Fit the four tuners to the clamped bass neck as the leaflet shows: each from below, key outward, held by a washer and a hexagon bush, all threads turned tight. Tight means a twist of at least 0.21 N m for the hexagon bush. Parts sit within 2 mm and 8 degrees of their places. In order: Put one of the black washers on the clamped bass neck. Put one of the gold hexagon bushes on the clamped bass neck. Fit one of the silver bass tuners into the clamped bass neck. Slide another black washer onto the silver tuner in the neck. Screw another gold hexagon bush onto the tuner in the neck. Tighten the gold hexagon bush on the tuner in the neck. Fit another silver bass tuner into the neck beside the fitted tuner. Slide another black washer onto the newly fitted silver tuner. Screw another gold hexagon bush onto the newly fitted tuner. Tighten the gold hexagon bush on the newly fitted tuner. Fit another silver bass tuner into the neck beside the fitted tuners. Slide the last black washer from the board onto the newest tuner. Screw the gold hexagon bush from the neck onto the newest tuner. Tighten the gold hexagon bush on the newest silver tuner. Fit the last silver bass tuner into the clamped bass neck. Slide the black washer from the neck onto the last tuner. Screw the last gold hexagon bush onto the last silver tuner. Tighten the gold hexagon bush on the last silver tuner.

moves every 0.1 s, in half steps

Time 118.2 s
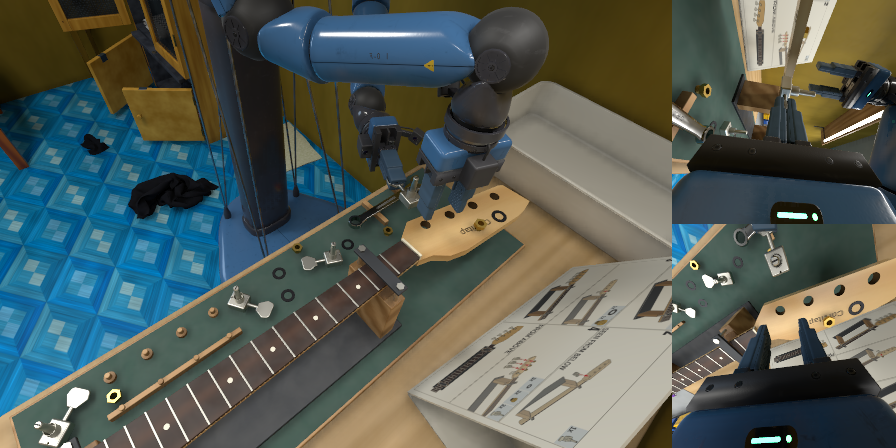C551 R545601339500600500594500533040e478557382 L535616366519500402500400500004e524566486

R481500499500498500495 L501508498506500502500
R461504498500494500500 L502520494512500503500
R439514498500488500500 L501530491519500503500
R425524497500484500500 L501536491524500504500
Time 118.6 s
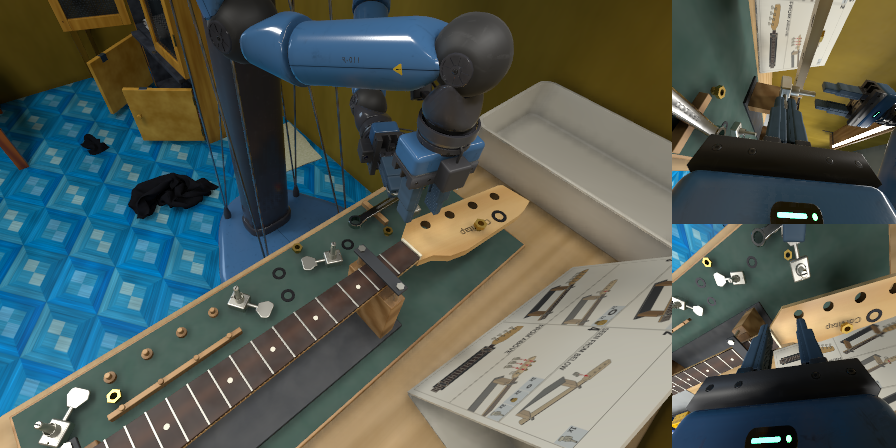C551 R535603339500600500592500539035e472560384 L535621364519512403502401488004e524566486

R416538496500484500500 L502534489525502505500
R416550496500484500500 L504530486521502505500
R416556496500484500500 L506522477515500503500
R417558497499484502500 L507514468511500502500
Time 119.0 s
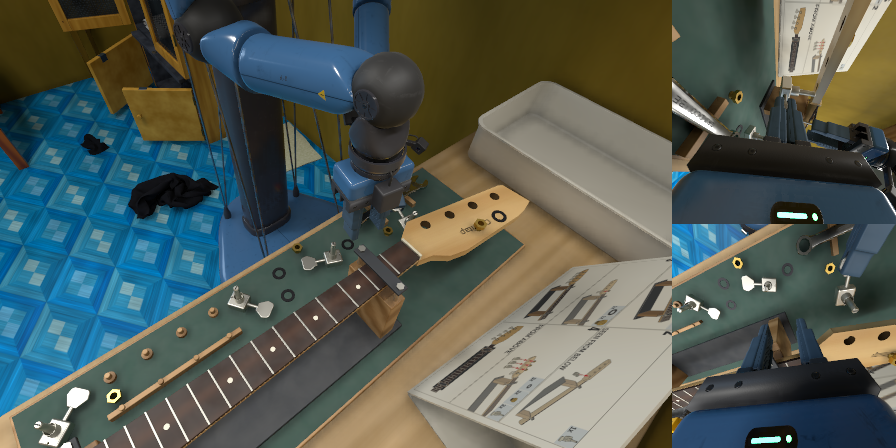C551 R516614338501600500586499550035e459565391 L536627360518526405505403475004e524567483

R418556496499486502500 L508506460506500502500
R417556495500486500500 L509502458
R416556496500484500500 L507498468498500499500
R417556497499484502500 L505494479497500498500
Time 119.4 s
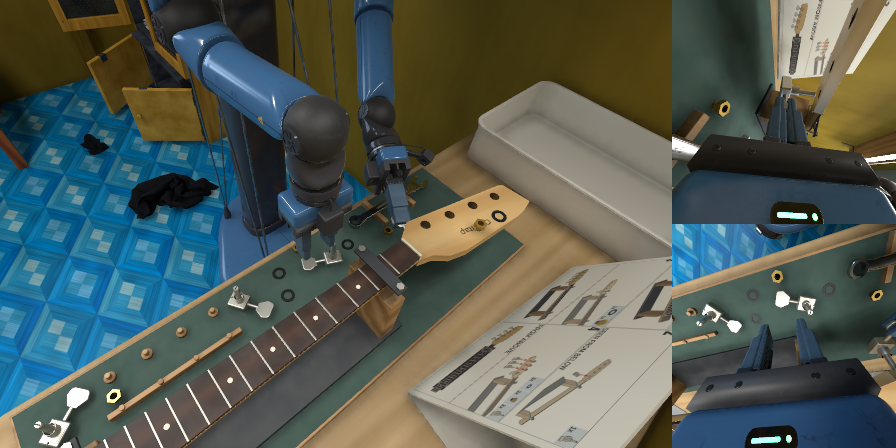C551 R498627337500600501580499560035e448567398 L538627352517527405505404474004e524567475

R426550499499486502500 L502490489491500499500
R436542498500488500500 L502486494487500498500
R453530498498490499500 L502484494483500496500
R469520499 L503484492479500495500
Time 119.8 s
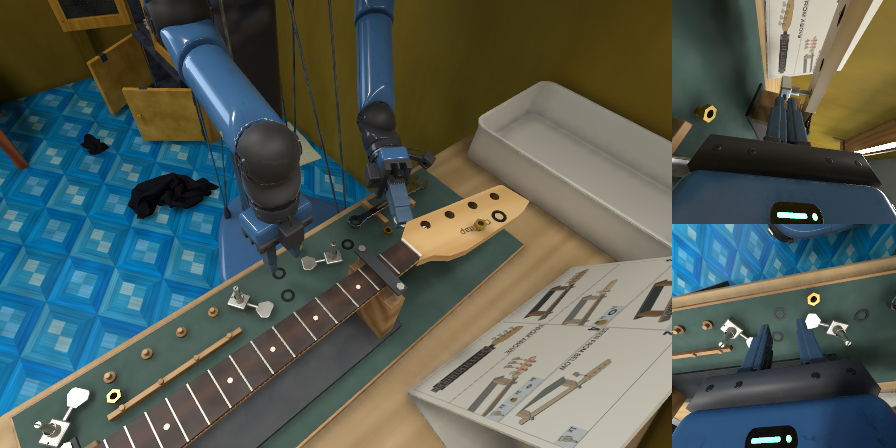C551 R485635337501600500575499567035e444567404 L538624350518516403503401484004e524567472

R486510500499498502500 L500486493476500496500
L501488491478500497500
L500492493483500496500
L501492496489500498500
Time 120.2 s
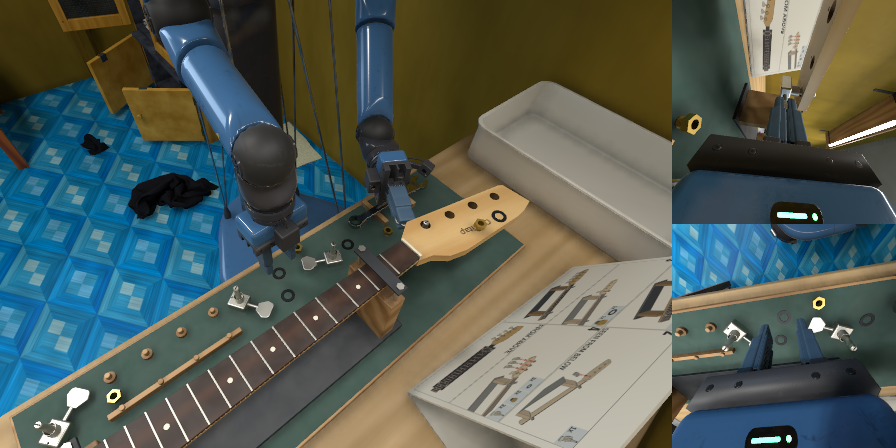C551 R484636337500600500574500567035e443567405 L538622349518502402500400498004e524566465

L500490500496500499500
L500488500
hold
L500496500
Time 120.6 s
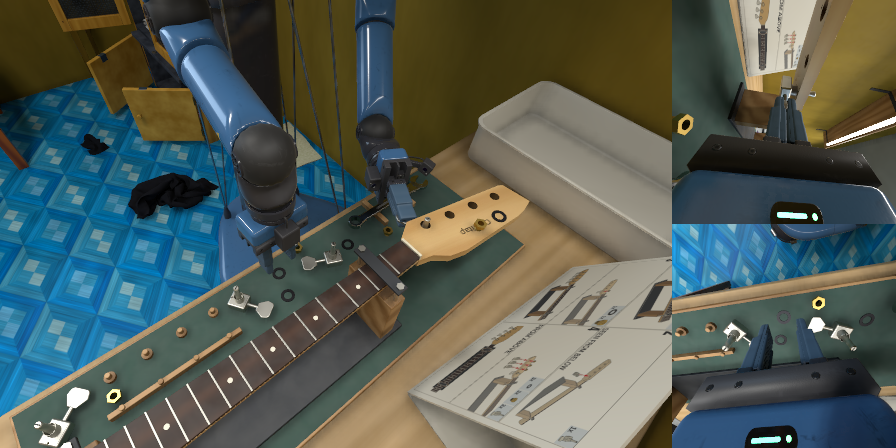C551 R484636337500600500574500567035e443567405 L538620349518500402500400500004e524566465

hold
hold
L500496500
L499490502
L499488502
